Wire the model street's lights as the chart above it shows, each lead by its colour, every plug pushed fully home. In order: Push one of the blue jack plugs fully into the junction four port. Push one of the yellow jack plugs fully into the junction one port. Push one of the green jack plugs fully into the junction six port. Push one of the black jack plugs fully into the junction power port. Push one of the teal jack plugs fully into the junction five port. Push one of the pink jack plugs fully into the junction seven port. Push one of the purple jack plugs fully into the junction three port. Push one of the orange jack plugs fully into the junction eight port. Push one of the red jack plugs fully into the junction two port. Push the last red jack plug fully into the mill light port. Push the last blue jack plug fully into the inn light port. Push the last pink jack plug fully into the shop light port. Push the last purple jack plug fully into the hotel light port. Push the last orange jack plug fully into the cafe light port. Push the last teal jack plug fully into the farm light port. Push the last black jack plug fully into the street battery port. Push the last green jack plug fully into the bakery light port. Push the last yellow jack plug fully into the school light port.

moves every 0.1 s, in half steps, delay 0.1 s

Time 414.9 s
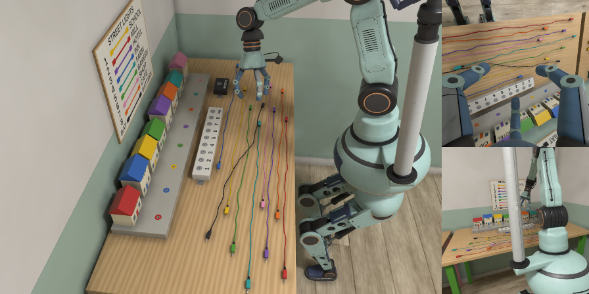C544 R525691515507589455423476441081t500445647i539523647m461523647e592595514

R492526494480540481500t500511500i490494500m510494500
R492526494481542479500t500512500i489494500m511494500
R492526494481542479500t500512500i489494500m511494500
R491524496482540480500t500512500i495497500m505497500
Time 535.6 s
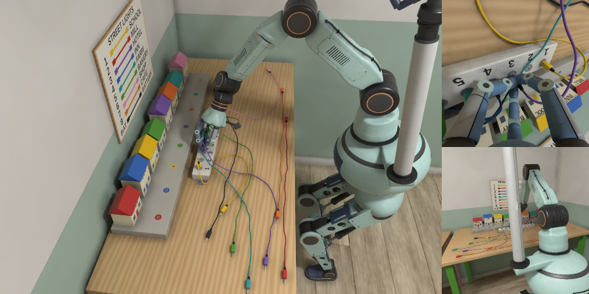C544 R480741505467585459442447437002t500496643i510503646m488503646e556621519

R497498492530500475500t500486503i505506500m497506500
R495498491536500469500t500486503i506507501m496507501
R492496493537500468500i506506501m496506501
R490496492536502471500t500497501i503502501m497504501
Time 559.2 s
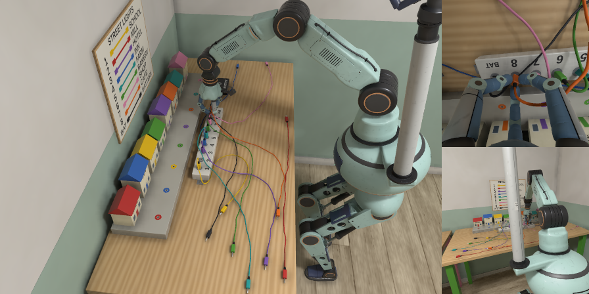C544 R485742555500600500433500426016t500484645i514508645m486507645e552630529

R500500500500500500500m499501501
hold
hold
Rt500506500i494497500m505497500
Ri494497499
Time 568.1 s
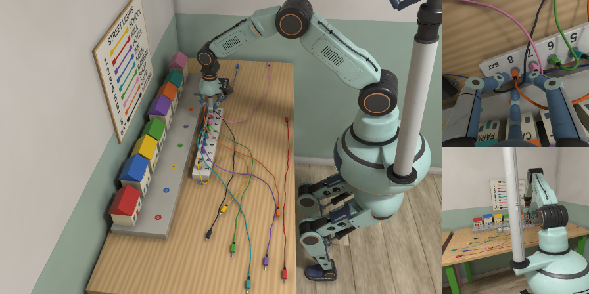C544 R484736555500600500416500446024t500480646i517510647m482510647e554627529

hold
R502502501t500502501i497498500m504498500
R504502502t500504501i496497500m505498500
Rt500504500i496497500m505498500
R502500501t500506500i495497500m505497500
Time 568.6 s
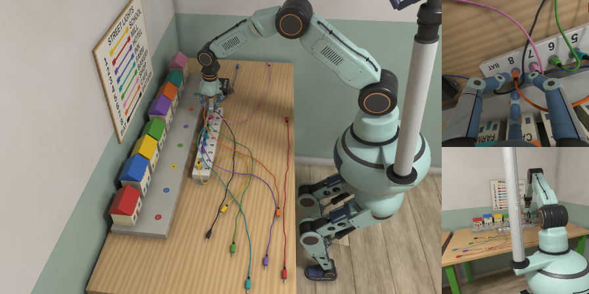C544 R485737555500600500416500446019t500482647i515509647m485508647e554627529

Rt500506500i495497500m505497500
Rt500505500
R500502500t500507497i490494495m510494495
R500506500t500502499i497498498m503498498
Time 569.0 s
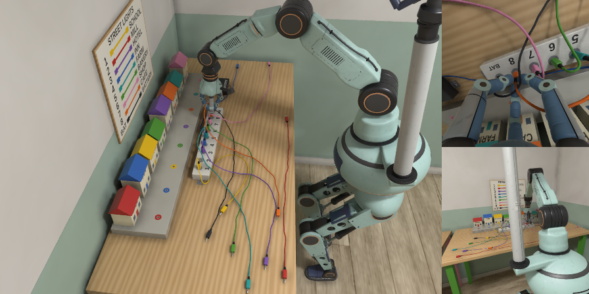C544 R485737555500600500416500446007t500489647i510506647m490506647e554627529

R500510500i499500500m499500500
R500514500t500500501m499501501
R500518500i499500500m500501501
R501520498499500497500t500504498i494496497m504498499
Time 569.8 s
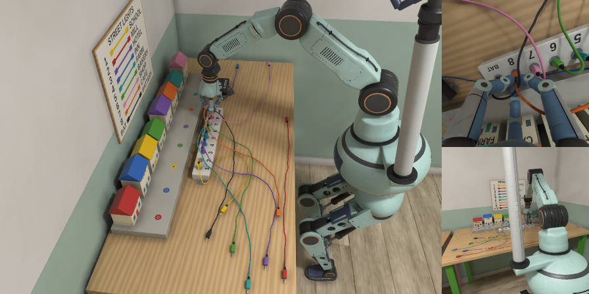C544 R485738555499600500416500446001t500490646i509505646m495502643e553628529

Rt500511495i485492492m510495496
R501522503i485492491m510495495
hold
Rt500509495i486493492m508495496
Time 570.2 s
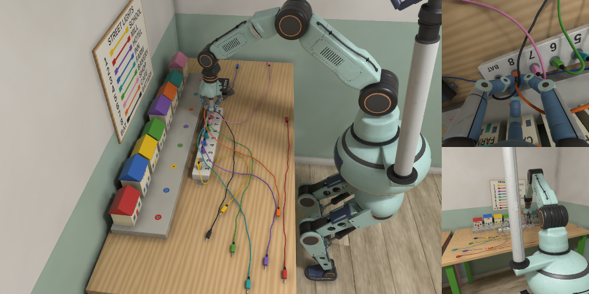C544 R485738555499600500416499446001t500491646i510505646m496502643e553628529

R502522501t500508496i487493493m507496497
hold
Rm506496497
hold
R502520501i488494494
R502512501t500503498i493497496m501499500
R503504499t500494500i502502499m492505503
R503500499t500488500i509506500m486508503
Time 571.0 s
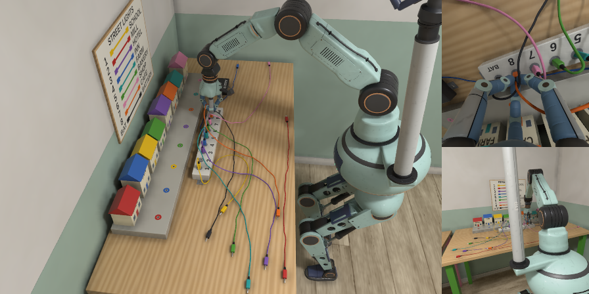C544 R485738556500600500416500446002t500490646i510505646m495503643e553629529

R503498499t500488501i510506501m485509504
Rm487508503
Rm495503501
Rm499500500
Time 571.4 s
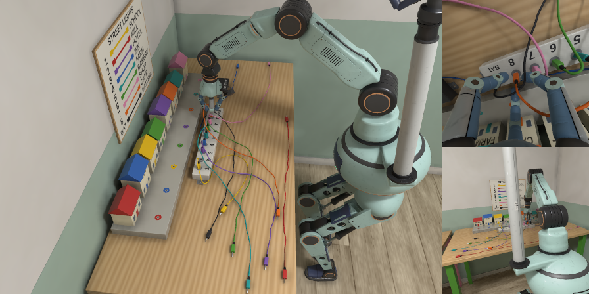C544 R485738555500600500416500446029t500478647i519511647m480512647e553628529

Ri501500500m501499500
Rt500506500i496497500m505497500
R497496501i495497500
R496494500t500506500m505497500
R498496499t500506500i495497500m505497500
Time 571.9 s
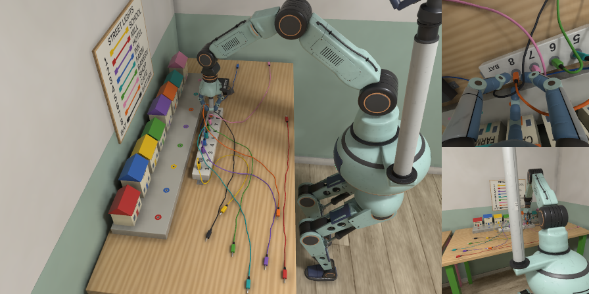C544 R485737555500600500416500446021t500483647i516509647m484509647e553628529

Rt500506500i495497500m505497500
Rt500505499i494497499m505497499
Rt500504498i494497497m505497497
Rt500511495i486492492m514492492
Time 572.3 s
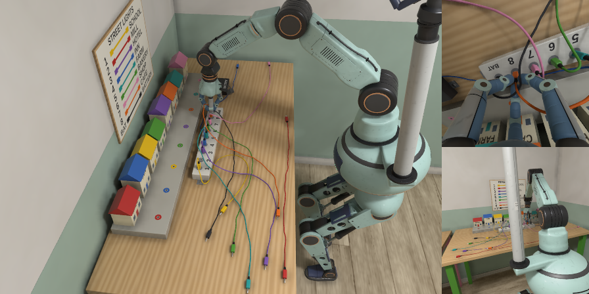C544 R485737555500600500416500446008t500489647i511506647m489506647e553628529

Rt500503499i495497498m505498498
R500502500t500508496i489493493m511494494
R500506500t500515491i481489486m519489487
R500510500t500514492i481489487
R500512500t500513493i483490489m517491489
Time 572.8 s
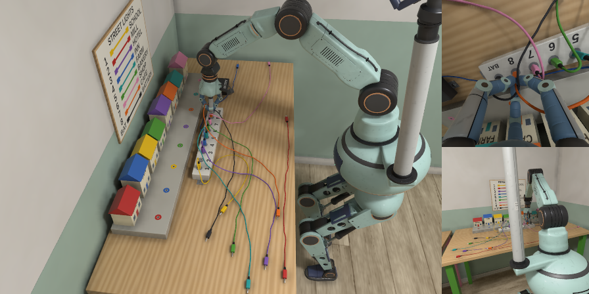C544 R485737555500600500416500446001t500492645i508504645m492504645e553628529

R500516500t500512493i484491489m516491489
R500520500500500500500i484491490m515491490
R498522499t500511494
R498520499t500512494m516491490
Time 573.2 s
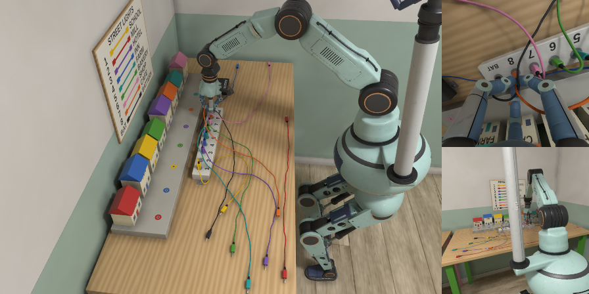C544 R485738555500600500416500446001t500492645i507504645m492504645e553628529

R499518497t500512493i483490489
R500518496
R503518497
R504518500t500514492i482490488m517491488
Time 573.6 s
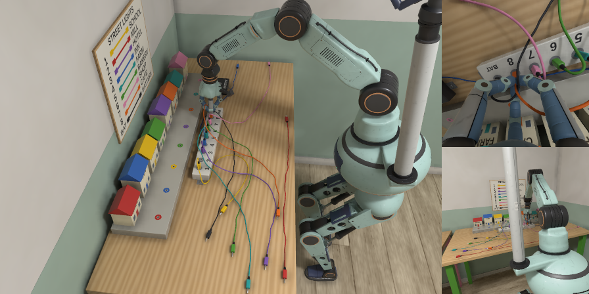C544 R484739555499600500416500446001t500492645i507504645m492504645e553629529

R504518502i481489487m519490487
R503518503t500515492
R500518504t500515491i480488486m520489486
R498518504t500516491i479488485
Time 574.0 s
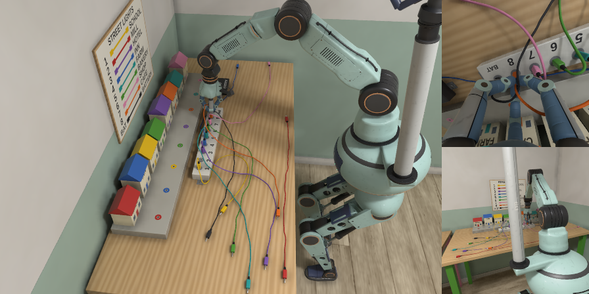C544 R485739555499600500416500446000t500493645i507504645m492504644e553629529

R499518502
R500520500t500515491
R501520498
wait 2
R502508501t500513493i482490488m518490488
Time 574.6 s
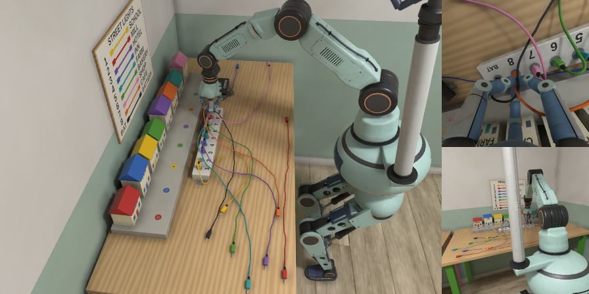C544 R485739555499600500416500446000t500493644i507504644m492504644e553629529

R502500501t500502497i493496495m507497495
R502498501t500490501i507504501m494504501
R502496501t500486502i512507502m489507502
Rt500486503i513507503m488508503
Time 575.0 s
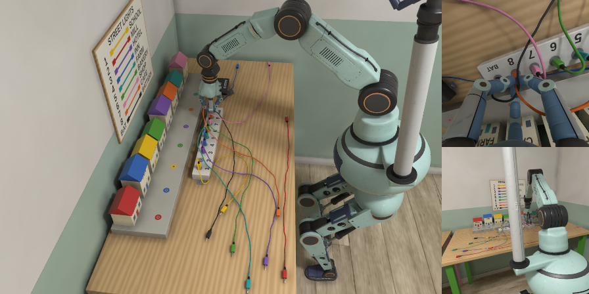C544 R485739555500600500416500446004t500490644i508505644m491505644e553628529

Rt500493502i508504502m492505502
Rt500498500i503502500m497502500
hold
R500494500
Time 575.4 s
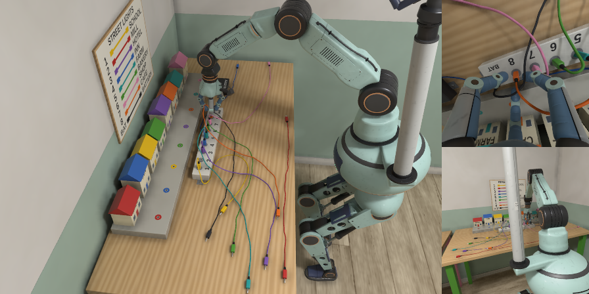C544 R485738556500600500416500446029t500477647i519511647m481512647e553628529

R500466500
R500436500
R501422498
R501426498
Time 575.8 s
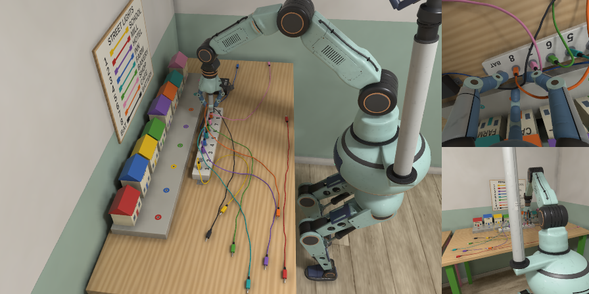C544 R485731556500600500416500446029t500478646i520512646m481512646e555625528

R500456500i499499500
R500486500
hold
hold
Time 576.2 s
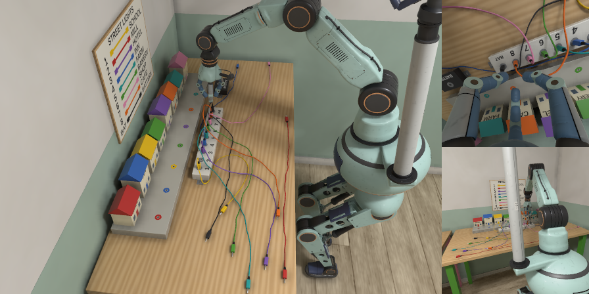C544 R485720555500600500416500446029t500478646i519511646m481512646e558621527

hold
B499500500
B490497500
B477492500
B467489500
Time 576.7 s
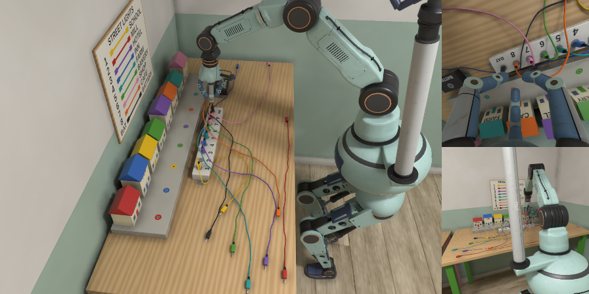C544 R487721556501600500416501446029t500478646i519511646m481512646e560621527

B465488500
B475491500
hold
hold
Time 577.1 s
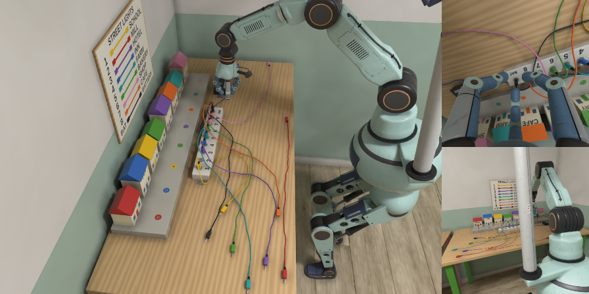C544 R502720559499600500416499446029t500478646i519511646m481512646e574621530

hold
hold
hold
hold
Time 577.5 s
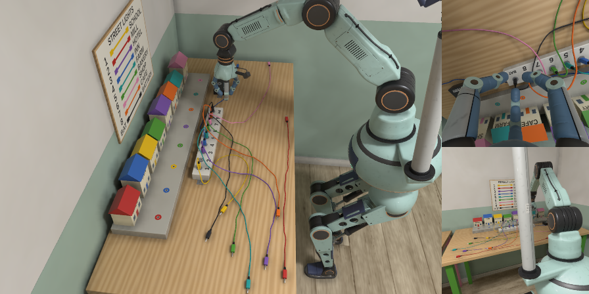C544 R500721558500600500416500446029t500478646i519511646m481512646e574621530

hold
R518502494505496498500
R538502487510490496500
R560502479516482492500
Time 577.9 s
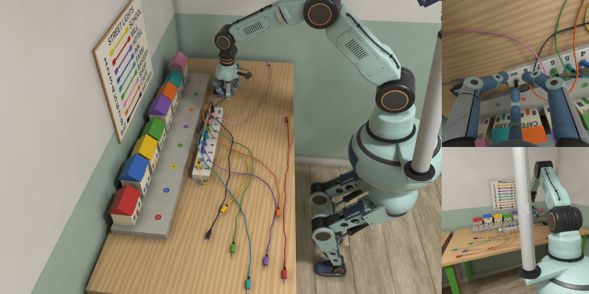C544 R503721558501600503417502444029t500478646i519511646m481512646e574620530

R578504474523474486500
R584506470531468482500
R584506470534466481500
R579506470534466481500
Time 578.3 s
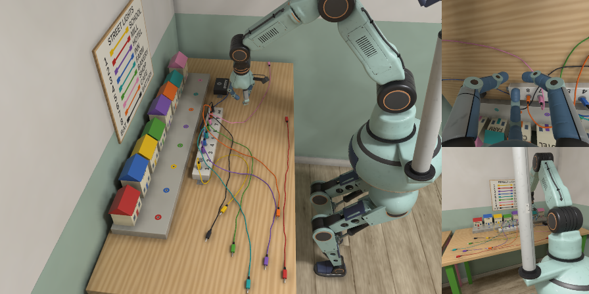C544 R520722553508597523432522430029t500478646i519511646m481512646e582611522

R577506471532468481500
R576508473532468481500
R575508475534466481500
R576508473534466481500
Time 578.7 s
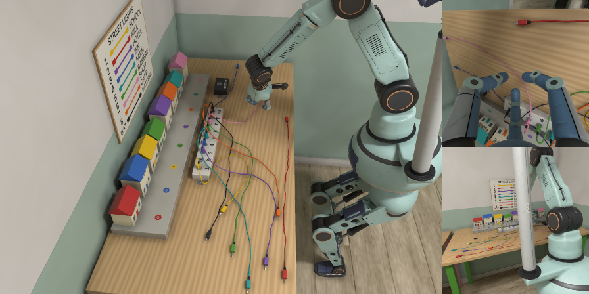C544 R537723547512587548455548424029t500478646i519511646m481512646e588605514

R577508471533468483500
R580512472531468482500
R582522473532468481500
R577542475531468482500
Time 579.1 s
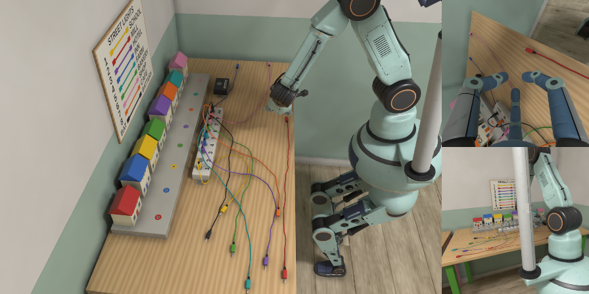C544 R554725542506571570482570431029t500478646i519511646m481512646e591603507

R563558478528472485500
R540562486517484490500
R515554495507494494500
R500534506501498498500
